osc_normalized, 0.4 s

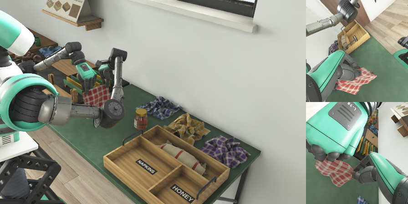R 519 8 201, 1 0 -100, 6 100 0, 0, tips 15 37 125, 17 51 125, 7 45 63, -10 43 56, -22 42 51. L 401 8 203, 0 0 -100, 0 100 0, 0, tips 15 -39 125, 16 -54 126, 6 -45 63, -10 -43 56, -22 -42 51. Base. Camera -244 -1051 888, 62 58 -52, 70 -71 5

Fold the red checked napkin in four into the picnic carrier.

[-0.120, -0.054, 0.203, 0.000, 0.000, 0.000, 1.00, 0.000, 0.000, 0.000, 0.000, 0.000, 0.000, 0.000, 0.000, 0.000, 0.000, 0.000, 0.000, 0.000, 0.000, 0.000, -0.116, -0.052, 0.206, 0.000, 0.000, 0.000, 1.00, 0.000, 0.000, 0.000, 0.000, 0.000, 0.000, 0.000, 0.000, 0.000, 0.000, 0.000, 0.000, 0.000, 0.000, 0.000, 0.000, 0.000, 0.000]
